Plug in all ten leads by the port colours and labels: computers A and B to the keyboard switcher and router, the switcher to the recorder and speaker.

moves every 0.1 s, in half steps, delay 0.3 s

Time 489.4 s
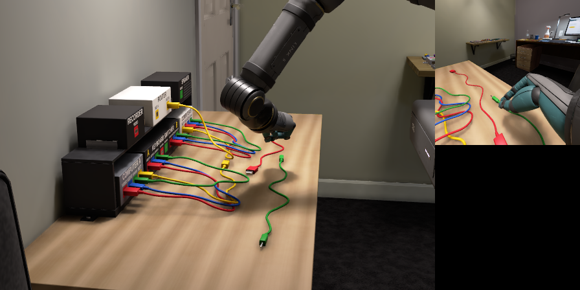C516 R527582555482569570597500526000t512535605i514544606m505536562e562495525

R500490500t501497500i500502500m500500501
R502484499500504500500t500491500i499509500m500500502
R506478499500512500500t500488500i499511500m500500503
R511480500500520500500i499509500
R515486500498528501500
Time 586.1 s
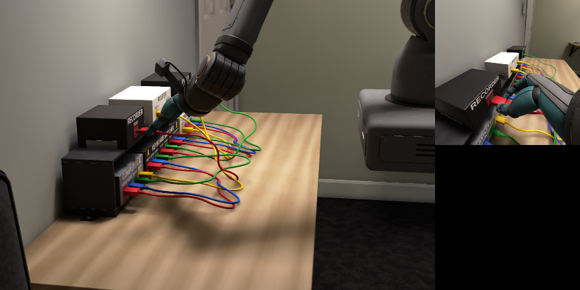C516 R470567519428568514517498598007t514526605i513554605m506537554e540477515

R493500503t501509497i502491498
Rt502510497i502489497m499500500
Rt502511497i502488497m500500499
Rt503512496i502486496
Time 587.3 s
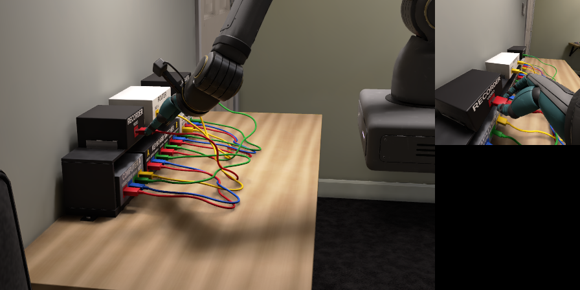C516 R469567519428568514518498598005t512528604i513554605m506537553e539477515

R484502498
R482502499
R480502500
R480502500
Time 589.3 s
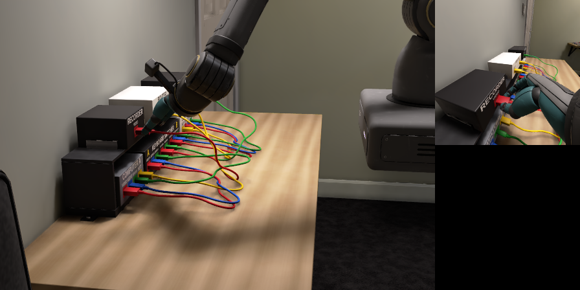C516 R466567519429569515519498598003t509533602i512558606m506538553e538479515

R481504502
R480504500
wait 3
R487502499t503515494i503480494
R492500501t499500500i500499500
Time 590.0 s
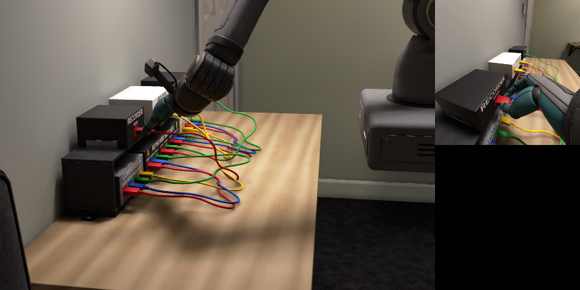C516 R466567519429568515519498598003t509532602i512557606m506538552e538479515

R492500501t500499500i500501500
Rt500498500i500501500
Rt501498500i500501500
Rt501497500i500501500
hold
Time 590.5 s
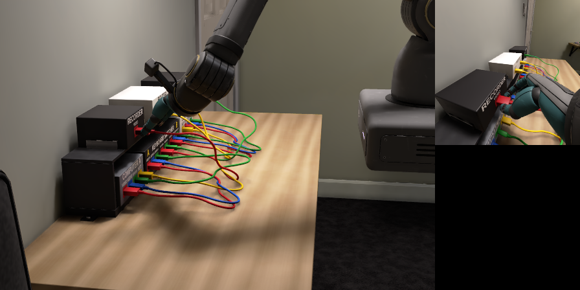C516 R465567519428568514518498598006t508531603i512560606m506538552e538479515

hold
hold
R503494501
R506488499
R513478494
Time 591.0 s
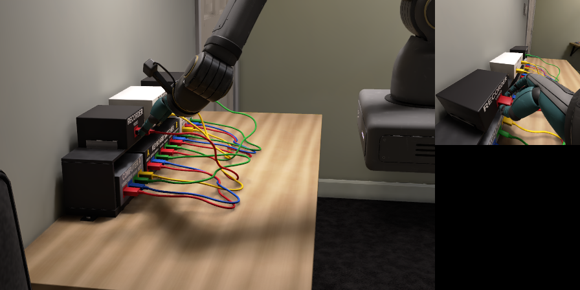C516 R465567519428568514517498598009t509528603i512561606m506538552e538479515

R517472488t504497502i501493499m499498510
R522472466t504498501i502492498
R524480445t504510498i503482496m500499506
R523498430499500498500t501500501i500496500m500501503
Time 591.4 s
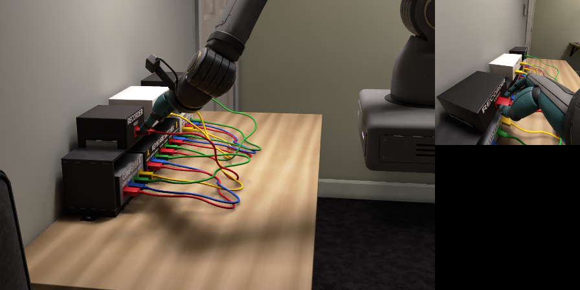C516 R466565518428568514517498598009t509528603i512562606m506538552e539477515

R522516433t501508498i501492498m500501500
R519538450497502499500t500495502i499505502m500500501
R517554470t500496501m500500501
R512564488
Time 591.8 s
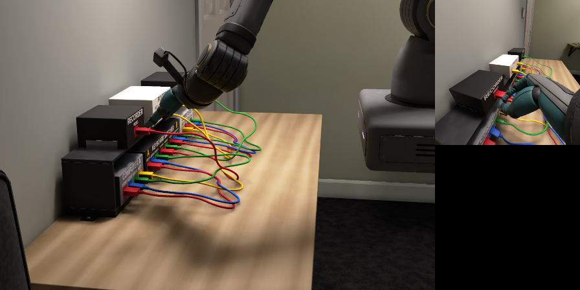C516 R470562508428568514517498598000t513530603i514549604m505536561e541475512

R510566498e476542496
R510560502497500499500
R508552503
R506538504
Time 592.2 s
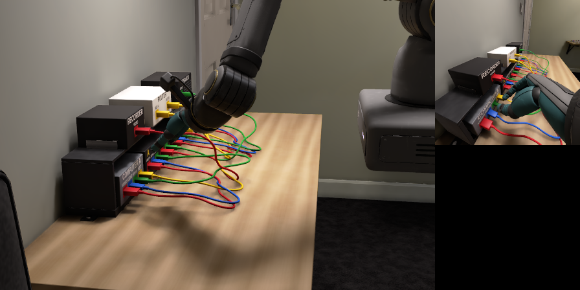C516 R473571503429569514518499598005t513527604i513552605m505537562e538481507

R503524503
R502512504
R501504502
hold
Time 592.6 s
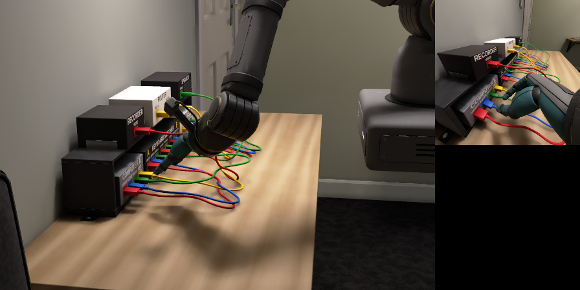C516 R475581503429569513518500598006t513526604i513553606m505537562e534488507

hold
R494504505
R487510510
R475520518
R468528521
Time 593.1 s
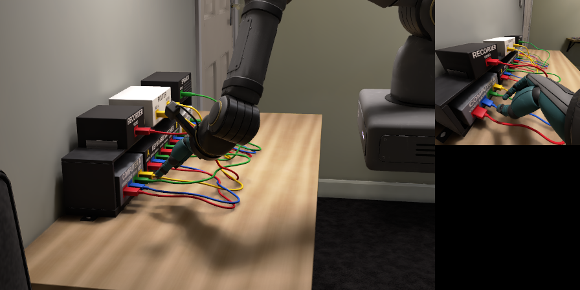C516 R475582503429569513518500598006t513526604i513553606m505537562e534489507

R472534519
R480534514
R492526506
R497516503
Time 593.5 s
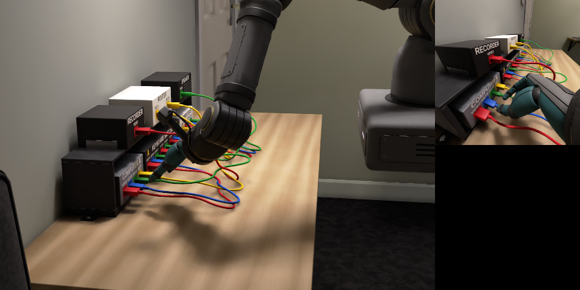C516 R472585504429569513518500598006t513526604i513553606m505537562e532492507

hold
R501502502
hold
Rt500505500i500494500
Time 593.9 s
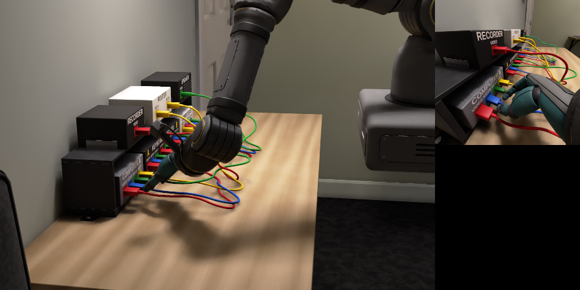C516 R468591507429569513518500598006t513526604i513553606m505537562e531497507

hold
Rt500505500i501494500
Rt500505500i501493499
Rt500505500i501494499
Rt500503499
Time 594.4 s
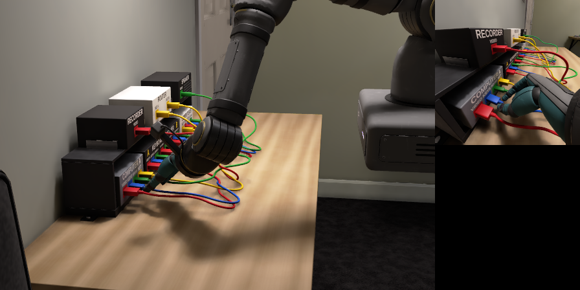C516 R468591507429569513518500598001t513529605i513549606m505537562e531497507

Rt501511496i502488496m500500498
Rt501518493i503481492m500500497
Rt502520492i504480491
Rm500500497
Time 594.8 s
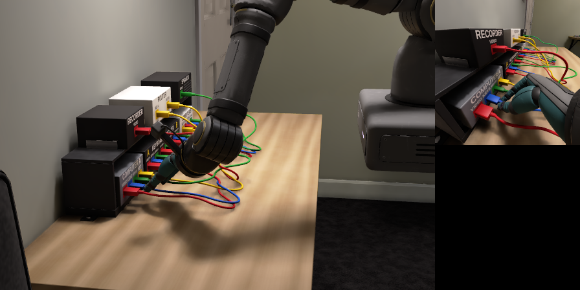C516 R469591507429569513518500598000t513531605i514546606m505537562e531497507

Rm500500497
hold
Rm500500497
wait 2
R498500501t504527487i506472485m500500498
R496498500t505533482i508466479
R494498501t505534481i508466478m500501498
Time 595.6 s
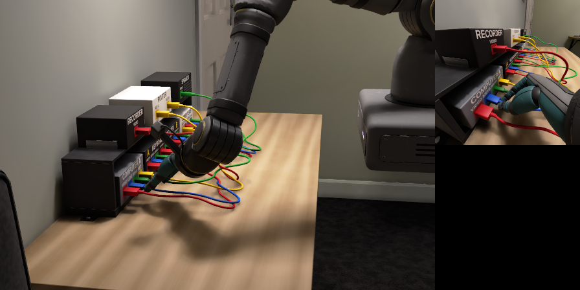C516 R468591507429569513518500598000t512532605i514545606m505537555e531497507

R490498502
R488498503m500501499
R488498503500498500500
R488498503
hold
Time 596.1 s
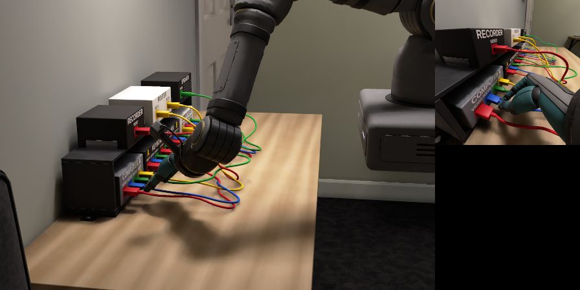C516 R468591506429569513519500598000t513533605i514544606m505538553e531497507

hold
hold
R494500501t504530484i507469481
R496500502t502516493i503484492m500499504
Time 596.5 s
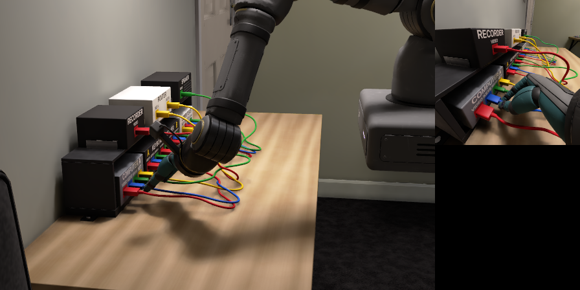C516 R468591507429570513518500598000t512533604i514545606m505538553e531497507

Rt501498499i500503499m500500506
R496500502500500500500t500492500i499510500m500499508
Rt500491500i498509499m500499506
Rt500491500i498509499
Rt500497500i499505499
Ri500501500
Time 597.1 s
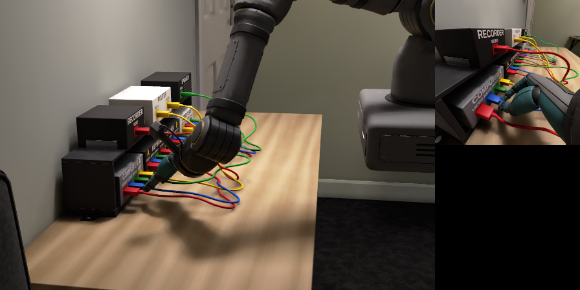C516 R468591507429569513518500598000t512532604i514547606m505537557e531497507

Ri500498501
hold
R503498501t500500501
R504492500
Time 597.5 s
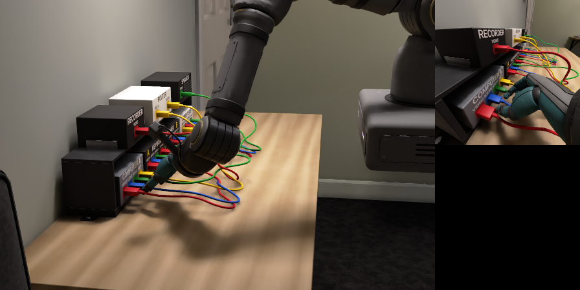C516 R468591507429569513518500598009t512524604i512556604m505536562e531497507

R509484496
R518472492
R529460482t500496500i500504500
R543450469t500490500i500510500
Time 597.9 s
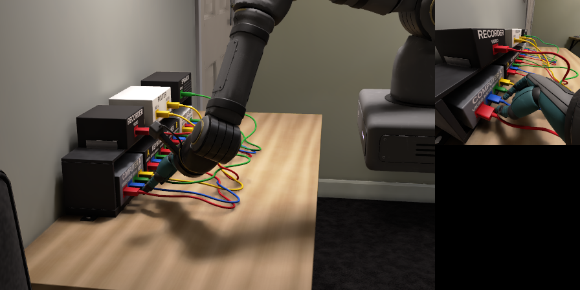C516 R468591507429569513518500598008t512524605i513554606m505536562e531497507

R553444461499498498500t500485500i500515500
R561436459500494496500t500483500i500517500
R562426467500486489500t500487500i500513500
R559414480499478483500t500492499
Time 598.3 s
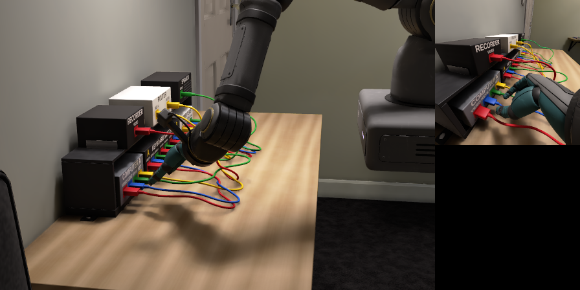C516 R472585504429569513518500598011t512523605i513556606m505536562e533491506

R554412493499472478500
R547416501499472478500
R538430502500476480500
R525450502501484487500
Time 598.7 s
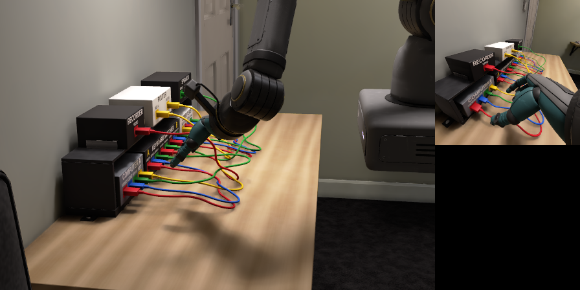C516 R484571497432573507510500599038t512505605i513575606m505536562e540477507

R513470501500490491500
R505486502
hold
hold
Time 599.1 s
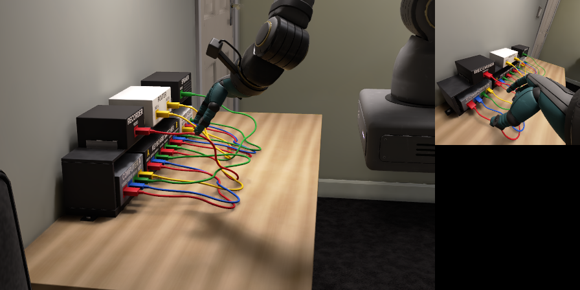C516 R492558496441581497495500600040t512504604i513575606m505536562e553463512

hold
hold
hold
hold
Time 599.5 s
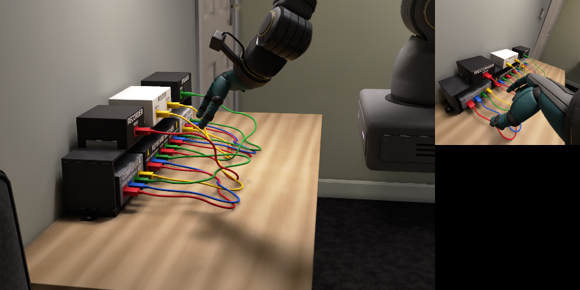C516 R493557496443582496493500600040t512503604i513575606m505536562e555461512

hold
hold
hold
hold
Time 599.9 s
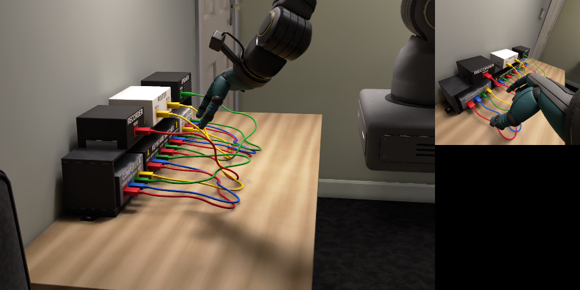C516 R493557496443582496493500600040t512503604i513575606m505536562e555461512

hold
hold
hold
hold
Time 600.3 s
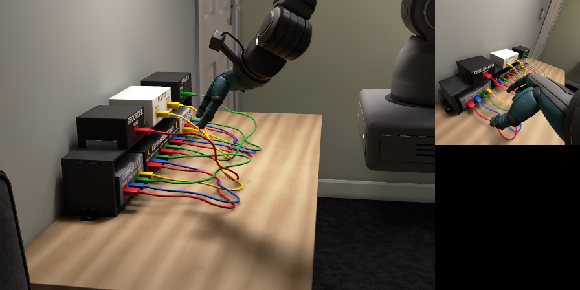C516 R493557496443582496493500600040t512503604i513575606m505536562e555461512

done
